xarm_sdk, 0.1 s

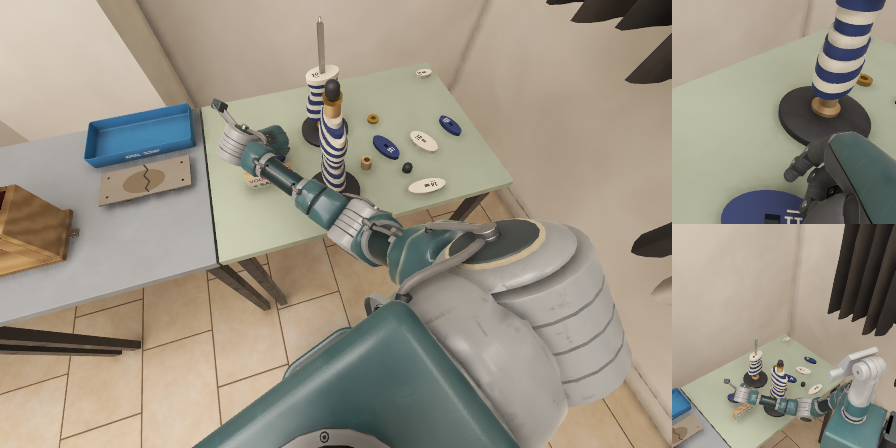R 680 -195 41, 48 4 -88, 7 -100 -1, 48, tips 15 4 124, 15 90 125, 7 43 74, -10 41 65, -22 39 60. Base. Head -34 63. Camera 106 -38 652, 37 -25 -89, -57 -82 0
arm.set_servo_cartesian([680.2, -194.7, 41.1, -179.6, -28.6, 3.7])
arm.set_gripper_position(427)
arm.move_thumb(14.7, 3.5, 124.2)
arm.move_index(15.0, 90.3, 125.4)
arm.move_middle(6.6, 43.1, 74.3)
arm.move_ring(-9.9, 40.7, 65.4)
arm.move_little(-21.7, 38.7, 59.5)
base.move(0.0, 0.0, 0.0)
head.move(-34.5, 63.1)

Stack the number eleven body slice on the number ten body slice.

arm.set_servo_cartesian([683.4, -199.5, 21.1, -179.6, -28.6, 3.7])
arm.set_gripper_position(372)
arm.move_thumb(14.7, 8.5, 124.2)
arm.move_index(15.0, 85.3, 125.4)
arm.move_middle(6.6, 43.0, 74.3)
arm.move_ring(-9.9, 40.7, 65.2)
arm.move_little(-21.4, 38.7, 59.6)
base.move(0.1, 0.0, 0.0)
